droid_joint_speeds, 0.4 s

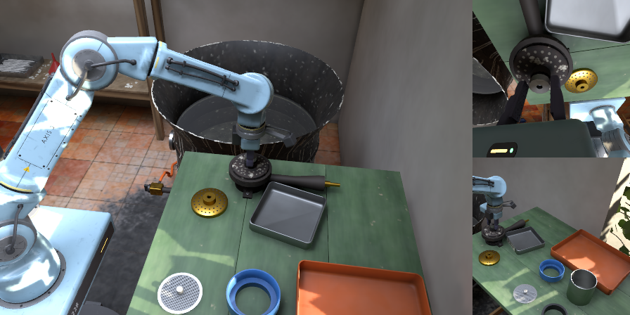R joints -47 37 -30 83 -3 77 169, 553 275 96, 0 -1 -100, 6 -100 1, 38. Torso joints 476. Camera 613 -446 759, -10 74 -67, 99 13 0

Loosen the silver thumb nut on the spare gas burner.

[-0.04, 0.02, -0.05, -0.01, 0.04, 0.01, 0.05, 1.00, 0.000]
